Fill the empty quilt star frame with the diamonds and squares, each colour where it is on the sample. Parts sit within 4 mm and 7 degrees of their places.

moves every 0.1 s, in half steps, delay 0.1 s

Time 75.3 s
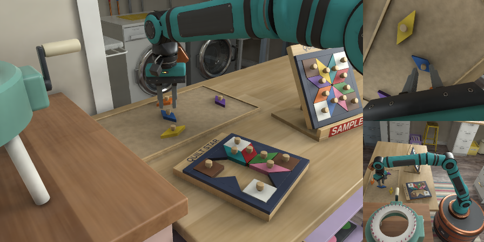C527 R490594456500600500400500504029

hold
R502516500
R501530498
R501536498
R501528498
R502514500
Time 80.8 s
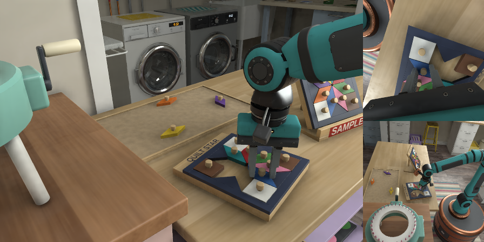C527 R541597375500600500401500517030

hold
R499476502
R494452510500502500500
R479444542500506500500
R464456574500508500500
R450478607500508500500
R443492621500508500500
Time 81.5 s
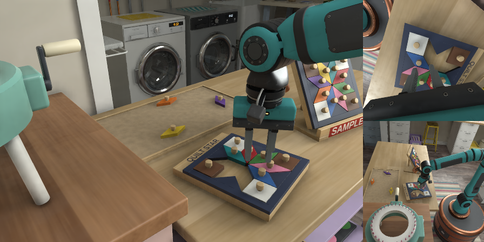C527 R538589381500600500402500519030

R440500626500508500500
R438500626500510500500
R438502626500510500500
R440502628502510500500
R440502628502508501500
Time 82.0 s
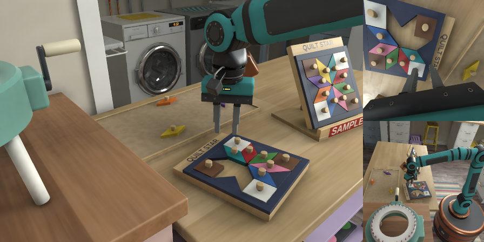C527 R525587407500600499403501526030

R438500628502508501500
R438500628500508502500
R438502628500508500500
R440502626500508500500
R440502626502510500500
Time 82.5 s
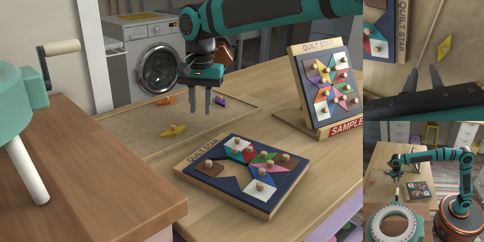C527 R511587435500600500405500532030

R440500626502510501500
R440502628502510501500
R440502628500508502500
R440504626500508500500
R442508619500508500500
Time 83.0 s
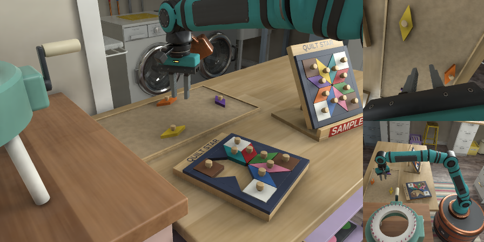C527 R498588462500600500408500538030

R448516607500508500500
R463530577500508502500
R478540546
R492532518502504501500
hold
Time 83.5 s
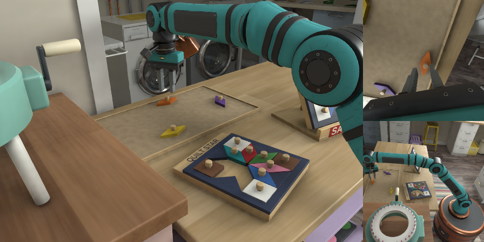C527 R488592483500600499410501543030

hold
R501502498500500500500
hold
R501502498
R500514498
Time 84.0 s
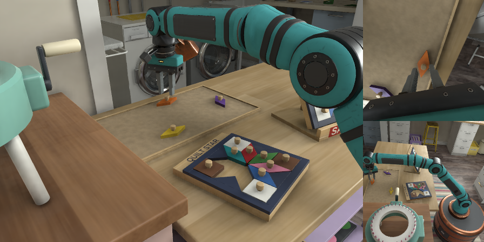C527 R488594484500600500410500544030

R500528498
R500534498
R501528498
R501516498
hold
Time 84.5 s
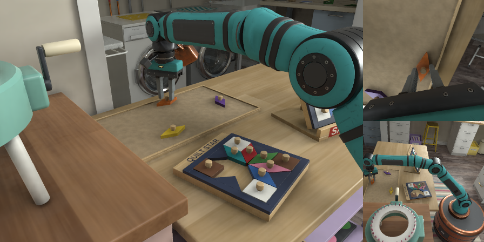C527 R487599484500600500410500544030

hold
R502500500500500500471
hold
hold
hold
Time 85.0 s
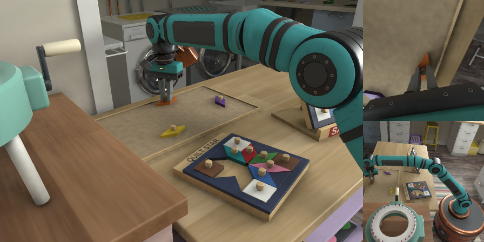C527 R487600484500600500410500544014

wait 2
R501474498500498502500
R502448493500496502500
R513426470500490502500
R527428440500486502500
R539446406500484502500
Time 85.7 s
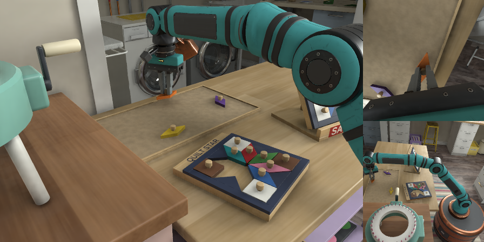C527 R489590480499600500408499540014

R548468385500484502500
R554488374500482502500
R555498369499482502500
R556500367499482502500
R554500368500484502500
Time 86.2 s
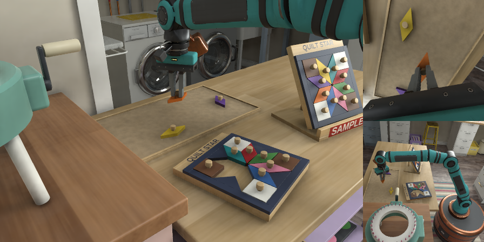C527 R498586457498600500404498529014

R557500369501484504500
R555500369501482504500
R555500369499482502500
R554500368499482502500
R556500367500482502500
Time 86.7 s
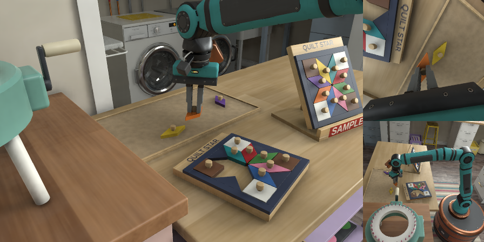C527 R509586429495600500401495516014

R557498369500482502500
R555498369500482502500
R555500369499484502500
R555500369499484502500
R555500369499482502500
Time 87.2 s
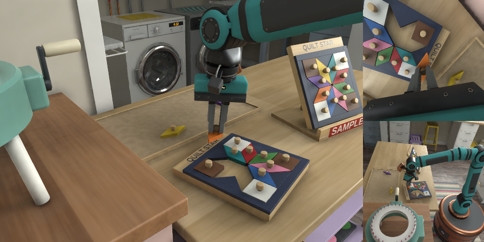C527 R521586401494600500400494503014

R552502374500482502500
R548506385501482504500
R538516411500486502500
R526524438499490502500
R515522468498494500500
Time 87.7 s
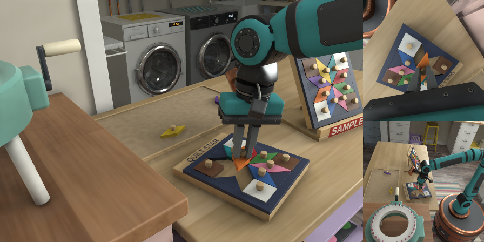C527 R531587377492600500401492491014

hold
hold
hold
R500514498
R500528500502500500500
R500532500
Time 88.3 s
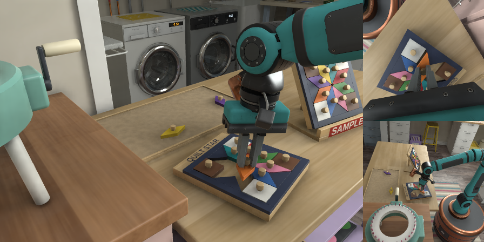C527 R532590374492600499401491489014

R502524500
R503514497
R504508499
R504508499
R502508500501500496500
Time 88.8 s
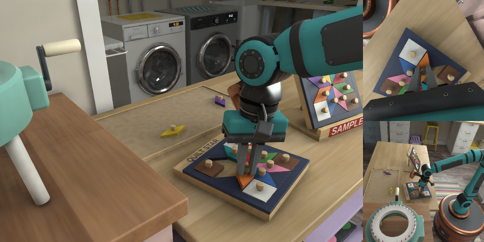C527 R532594374492600500401492489014

R501512496502500489500
R498512492502500483500
R498510492
R499506496500500492500
R501502498
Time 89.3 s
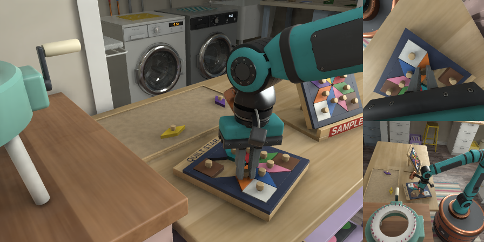C527 R532597374499600501401499489014

hold
hold
R502502500500500502515
hold
hold
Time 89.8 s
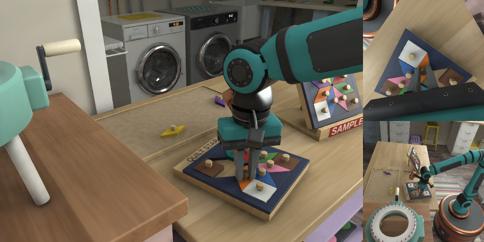C527 R532597374500600500401500489029

R501500498
hold
hold
R500476502500496500500
R501452512500488500500
R503444547500476500500
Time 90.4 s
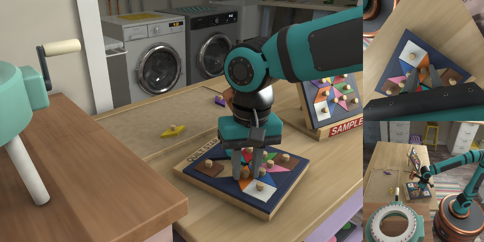C527 R531593374500600500401500487029

R504456583500464500500
R501478617500456500500
R501492631500454500500
R502498637500454500500
R503500639502454500500
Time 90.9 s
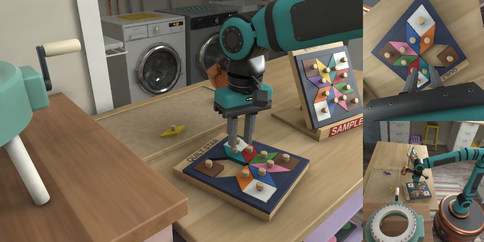C527 R532588394500600500408500461029

R503500641502454500500
R503500639502452500500
R503500639500452500500
R503502639500454500500
R503502639500454502500
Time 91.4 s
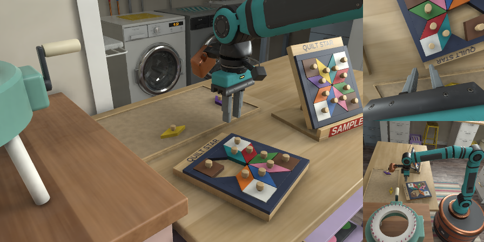C527 R532587427500600499430500429029

R503502639502454501500
R503500639502454501500
R503500639502454500500
R503502639500454500500
R502504637500454500500
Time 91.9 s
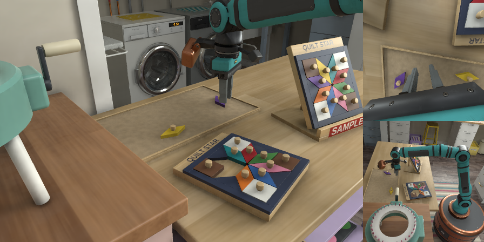C527 R532587454500600500455499411029

R503508631500454500500
R501516617502456500500
R502530584502462500500
R500540551502470500500
R501532520
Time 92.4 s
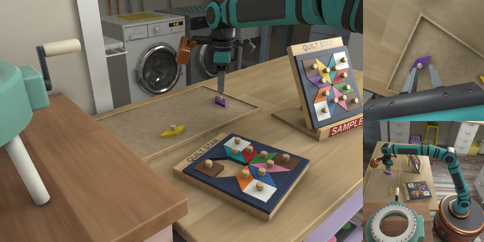C527 R533592480500600499488499401029

R501518506
hold
hold
hold
R500516498
R500530500500500502500
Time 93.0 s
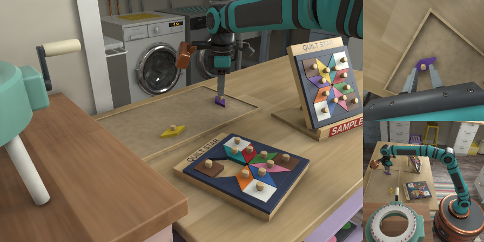C527 R533594481500600500491500400029

R500536500
R502528500
hold
R501506498
hold
